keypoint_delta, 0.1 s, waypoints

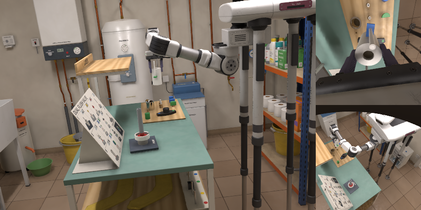R -40 301 1824, -2 100 0, 99 2 15, 57. Base. Camera 572, -3 28 96, 100 10 0

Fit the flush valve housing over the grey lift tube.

R501493483512501494488501504 B500500500
